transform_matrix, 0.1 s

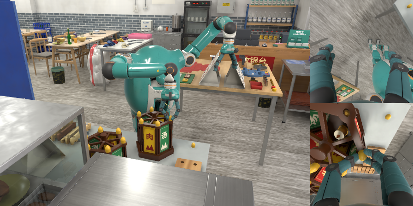R 531 -145 213, 17 -6 -98, 45 89 2, 8, tips 0 -13 144, 12 13 146, -12 12 146. L 340 328 370, 0 0 -100, 0 -100 0, 126, tips 0 75 145, 12 -74 147, -12 -74 147. Base. Camera 1507 -656 756, -84 37 -39, 40 92 0
right matrix: -0.874 0.454 0.174 0.531 0.450 0.891 -0.065 -0.145 -0.185 0.022 -0.983 0.213; gripper: 0.008; thumb: 0.000 -0.013 0.144; index: 0.012 0.013 0.146; middle: -0.012 0.012 0.146
left matrix: 1.000 0.000 -0.001 0.340 0.000 -1.000 0.002 0.328 -0.001 -0.002 -1.000 0.370; gripper: 0.126; thumb: 0.000 0.075 0.145; index: 0.012 -0.074 0.147; middle: -0.012 -0.074 0.147
base: 0.000 0.000 0.000

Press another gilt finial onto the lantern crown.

right matrix: -0.874 0.454 0.174 0.531 0.449 0.891 -0.066 -0.145 -0.184 0.021 -0.983 0.211; gripper: 0.000; thumb: 0.000 0.018 0.125; index: 0.012 -0.013 0.133; middle: -0.012 -0.013 0.133
left matrix: 1.000 0.000 -0.002 0.340 0.000 -1.000 0.002 0.328 -0.002 -0.002 -1.000 0.370
